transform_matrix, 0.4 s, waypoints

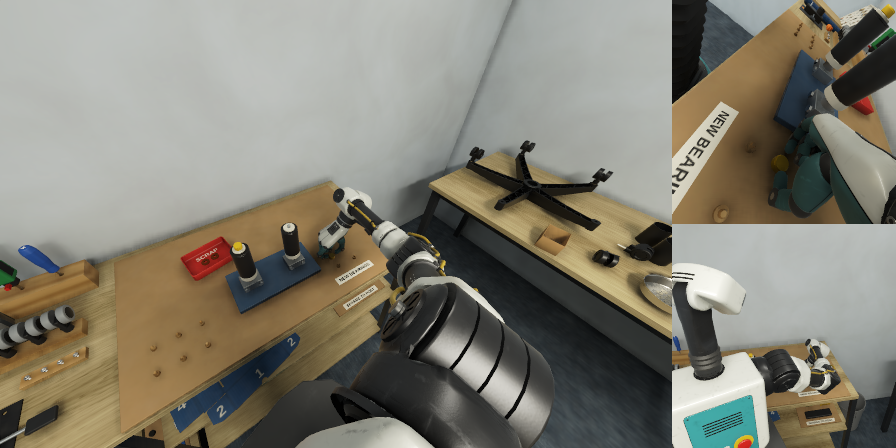R 398 -496 17, 0 0 -100, 37 93 0, 14, tips 17 26 106, 17 67 108, 6 44 74, -10 40 66, -21 39 60. Base. Head -51 42. Camera 64 -71 701, 43 -57 -70, -78 -62 3
matrix: -0.929 0.370 -0.005 0.398 0.370 0.929 0.000 -0.496 0.004 -0.002 -1.000 0.017; gripper: 0.014; thumb: 0.017 0.026 0.106; index: 0.017 0.067 0.108; middle: 0.006 0.044 0.074; ring: -0.010 0.040 0.066; little: -0.021 0.039 0.060
base: 0.000 0.000 0.000
head: -0.896 0.739

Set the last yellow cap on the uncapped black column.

matrix: -0.929 0.370 -0.005 0.398 0.370 0.929 -0.002 -0.496 0.003 -0.004 -1.000 0.006; middle: 0.006 0.044 0.075; ring: -0.011 0.040 0.066
